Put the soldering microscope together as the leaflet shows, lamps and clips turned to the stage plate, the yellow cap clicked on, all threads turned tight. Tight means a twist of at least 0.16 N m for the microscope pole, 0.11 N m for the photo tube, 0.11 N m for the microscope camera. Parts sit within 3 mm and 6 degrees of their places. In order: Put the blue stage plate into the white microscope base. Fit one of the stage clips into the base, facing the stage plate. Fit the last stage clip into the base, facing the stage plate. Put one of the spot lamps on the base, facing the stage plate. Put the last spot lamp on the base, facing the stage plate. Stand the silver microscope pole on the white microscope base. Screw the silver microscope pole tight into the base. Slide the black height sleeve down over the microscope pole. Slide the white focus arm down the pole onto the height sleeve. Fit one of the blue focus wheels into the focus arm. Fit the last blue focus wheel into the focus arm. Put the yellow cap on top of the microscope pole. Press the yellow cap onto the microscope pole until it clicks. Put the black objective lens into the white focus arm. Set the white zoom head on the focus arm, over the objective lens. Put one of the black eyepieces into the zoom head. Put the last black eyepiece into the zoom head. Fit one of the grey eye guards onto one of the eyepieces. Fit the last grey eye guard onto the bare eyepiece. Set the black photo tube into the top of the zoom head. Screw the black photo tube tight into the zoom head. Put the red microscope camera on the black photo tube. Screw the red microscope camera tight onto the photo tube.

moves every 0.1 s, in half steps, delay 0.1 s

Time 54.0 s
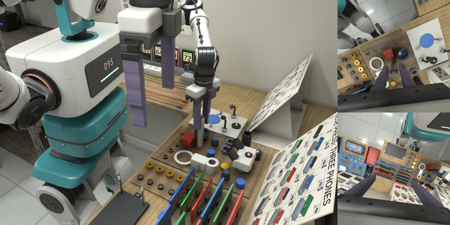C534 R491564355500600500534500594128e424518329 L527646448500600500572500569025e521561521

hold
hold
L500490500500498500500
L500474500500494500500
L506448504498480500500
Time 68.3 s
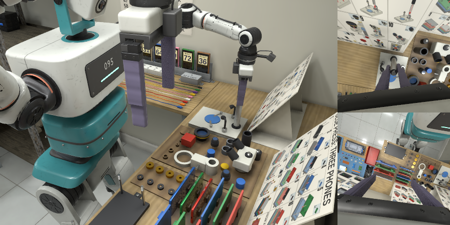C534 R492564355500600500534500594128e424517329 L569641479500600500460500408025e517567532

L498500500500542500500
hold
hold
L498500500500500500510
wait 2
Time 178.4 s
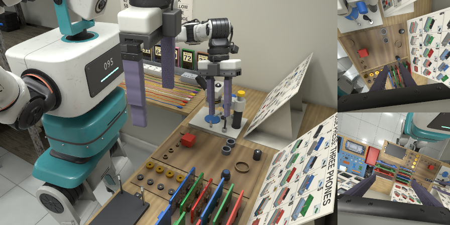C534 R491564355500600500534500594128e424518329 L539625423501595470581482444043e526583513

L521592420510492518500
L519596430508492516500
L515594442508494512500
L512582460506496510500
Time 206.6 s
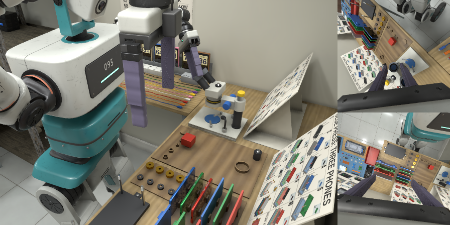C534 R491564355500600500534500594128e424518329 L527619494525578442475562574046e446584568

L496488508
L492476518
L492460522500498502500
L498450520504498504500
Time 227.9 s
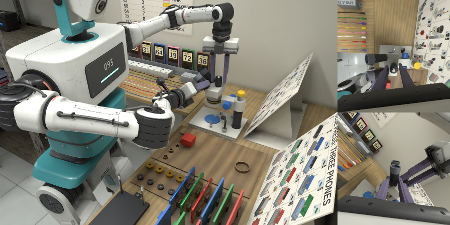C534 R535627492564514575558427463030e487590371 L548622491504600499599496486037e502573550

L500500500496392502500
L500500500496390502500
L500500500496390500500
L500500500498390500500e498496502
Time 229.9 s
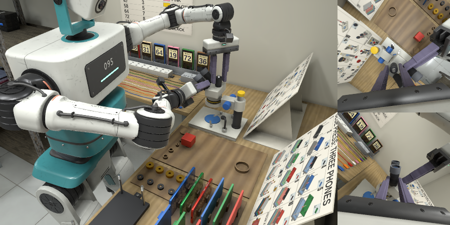C534 R535627492564514575558427463030e487590371 L548622491503600499404503471037e502573550

hold
L500500500500500500478
hold
hold
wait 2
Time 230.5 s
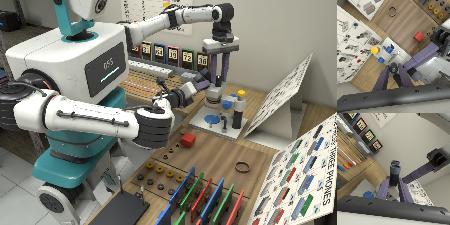C534 R535627492564514575558427463030e487590371 L548622491503600499404503471027e502573550

hold
L500500500500524500500
L500500500502568500500
L500500500504600500500
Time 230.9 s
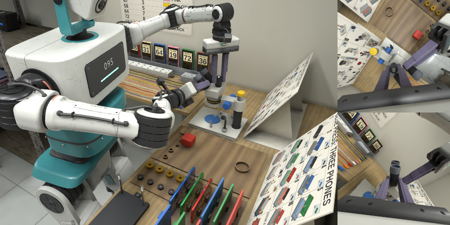C534 R535627492564514575558427463030e487590371 L548622491503600499400503494027e502573550

L500500500504608500500e498494500
L500500500502610500500
L500500500504610500500
L500500500504610500500
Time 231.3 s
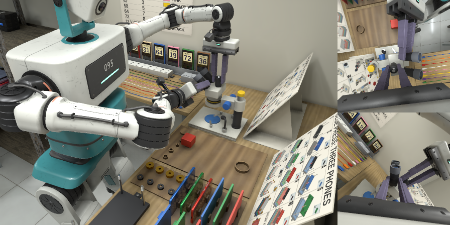C534 R535627492564514575558427463030e487590371 L548623491503600499427503569027e502573550

L500500500504610500500
L500500500504610500500
L500500500504610500500
L500500500504608500500e500496500
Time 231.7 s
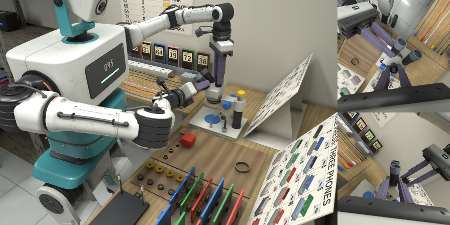C534 R535627492564514575558427463030e487590371 L548623491503600499501501600027e502574550

L500500500504608500500
L500500500504610500500
L500500500504610500500
L500500500504610500500
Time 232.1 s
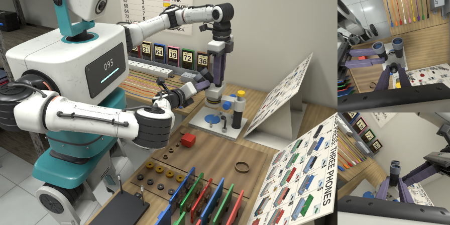C534 R535627492564514575558427463030e487590371 L548623491503600499574498568027e502574550

L500500500504610500500
L500500500504610500500e500498500
L500500500504610498500
L500500500504610498500
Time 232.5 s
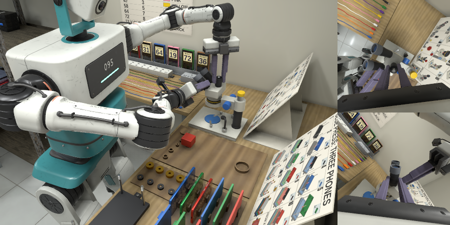C534 R535627492564514575558427463030e487590371 L548623491503600499600497492027e502574550

L500500500504610500500
L500500500504610500500e500498500
L500500500504610498500
L500500500504610498500
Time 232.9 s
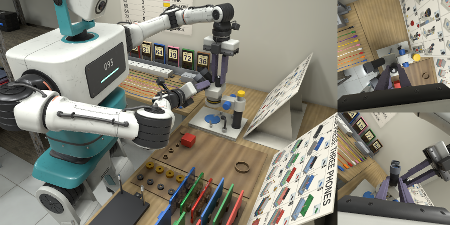C534 R535627492564513575558427463030e487590371 L548623491503600499562497421027e502574550

L500500500504610500500
L500500500504608500500
L500500500504608498500e498494500
L500500500504610498500
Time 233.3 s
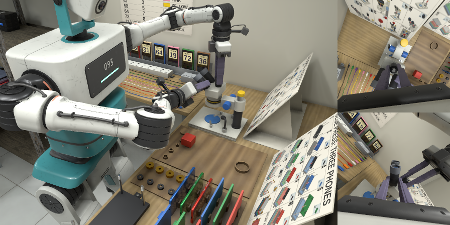C534 R535627492564513575558427463030e487590371 L548623491503600499485500401027e502574549

L500500500504610500500
L500500500502586500500
L500500500500542500500
hold
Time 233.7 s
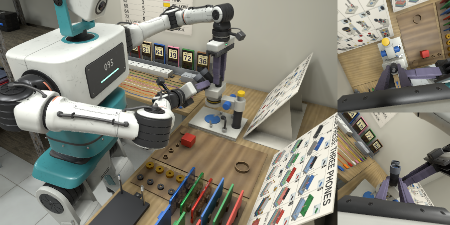C534 R535627492564514575558427463030e487590371 L548623491503600499432502427027e502574550

L500500500500500500500
hold
L500500500500500500510
hold
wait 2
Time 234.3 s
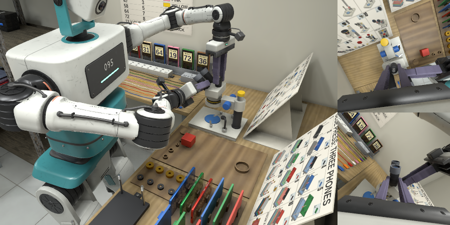C534 R535627492564514575558427463030e487590371 L548623491503600499432502427037e502574549

L500500500500478500500
L500500500498438500500
L500500500496410500500
L500500500496402500500
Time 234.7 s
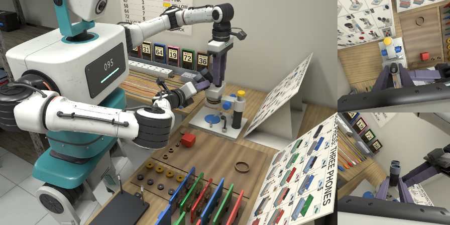C534 R535627492564514575558427463030e487590371 L548623491503600499457501410037e502575550

L500500500498402502500e500496500
L500500500498402502500
L500500500496402500500
L500500500496402500500
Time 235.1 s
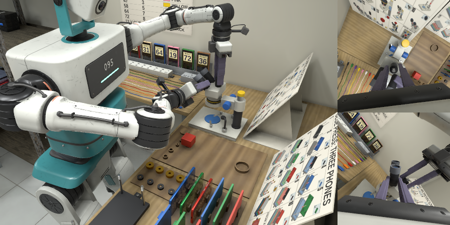C534 R535627492564514575558427463030e487590371 L548623491503600499529499404037e502574550

L500500500498400500500e500496500
L500500500498400502500
L500500500496402500500
L500500500496402500500
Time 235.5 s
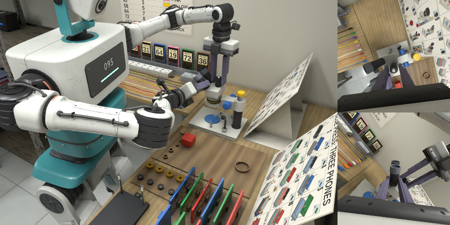C534 R535627492564514575558427463030e487590371 L548623491503600499586497449037e502574550

L500500500498422502500
L500500500500462502500
hold
hold
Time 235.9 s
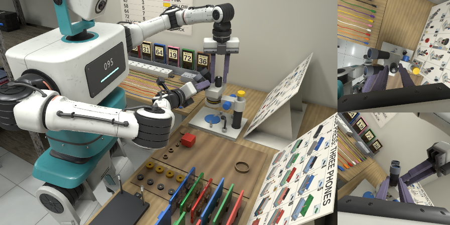C534 R535627492564514575558427463030e487590371 L548623491503600500600497491037e503574549

L500500500500500500478
hold
hold
hold
L500500500500508500500
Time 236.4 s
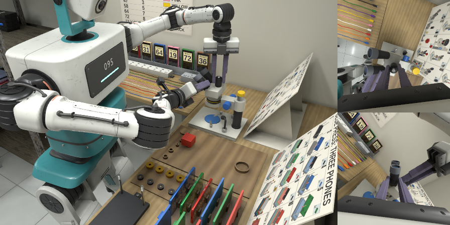C534 R535627492564514575558427463030e487590371 L548623491503600500600497491027e503574549

L500500500500542500500
L500500500502578498500e496494502
L500500500502596498500
L500500500502598500500
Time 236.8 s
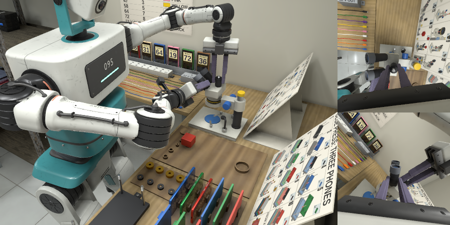C534 R535627492564513575558427463030e487590371 L548623491503600500588497453027e502574550

L500500500502598500500
L500500500502600500500
L500500500502600500500
L500500500502598500500
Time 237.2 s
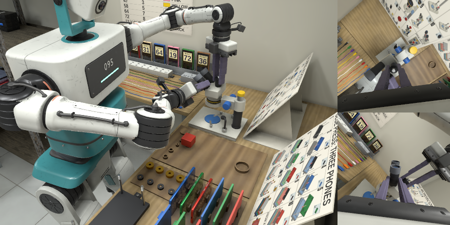C534 R535627492564514575558427463030e487590371 L548623491503600500533498406027e502575549

L500500500502598500500e498494500
L500500500502596500500
L500500500502580500500
L500500500502560500500
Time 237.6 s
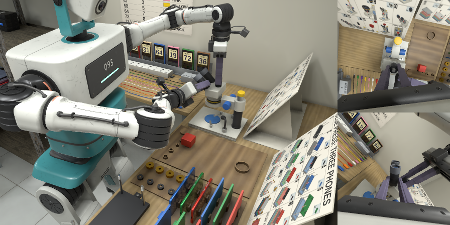C534 R535627492564514575558427463030e487590371 L548623491504600499464501407027e502574550

L500500500502538500500
L500500500502524500500
hold
L500500500500506500500
